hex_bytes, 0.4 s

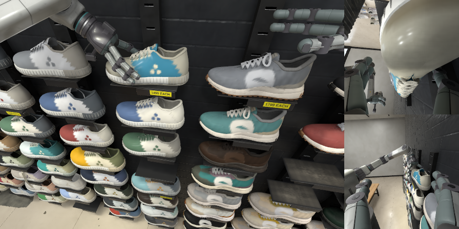R 198 75 302, -98 7 20, 20 0 98, 126, tips 0 -75 146, 12 74 147, -12 74 147. L -103 218 486, 74 68 -2, 5 -3 100, 126, tips 0 75 145, 12 -70 147, -12 -70 147. Camera 1612, 0 64 76, 100 0 0

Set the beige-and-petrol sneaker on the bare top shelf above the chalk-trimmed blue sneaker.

8017FC7FF8008008000008008008008008008008008008006B46E260D8008008000008008008008007F27FF8007DE7F4
